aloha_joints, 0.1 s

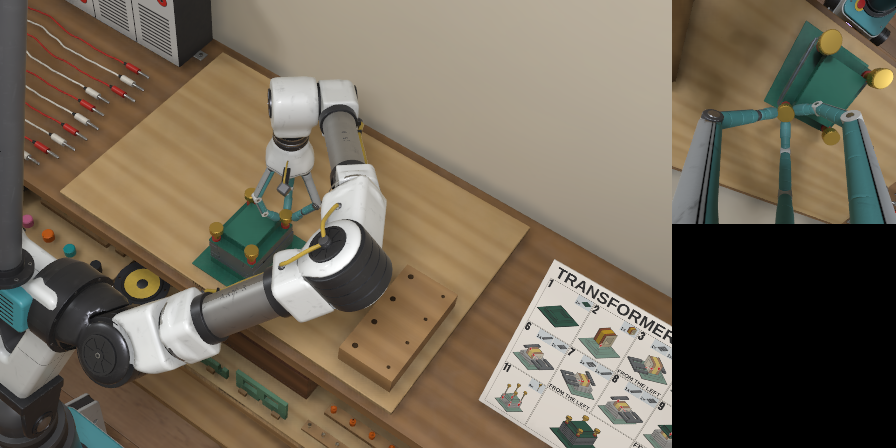R joints -22 136 44 106 -56 78 132, 530 -182 919, 0 0 -100, -2 100 0, 16, tips 0 -15 196, 18 10 198, -6 6 196. Torso joints 162. Base. Camera -334 -824 2343, 51 31 -80, 60 -80 6
[-0.377, 2.382, 0.767, 1.844, -0.985, 1.359, 2.311, 0.09, 0.000, -0.015, 0.196, 0.018, 0.010, 0.198, -0.006, 0.006, 0.196, 0.162, 0.000, 0.000, 0.000]

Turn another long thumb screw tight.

[-0.380, 2.384, 0.767, 1.843, -0.983, 1.357, 2.311, 0.01, 0.000, -0.016, 0.196, 0.018, 0.010, 0.199, -0.005, 0.006, 0.196, 0.162, 0.000, 0.000, 0.000]
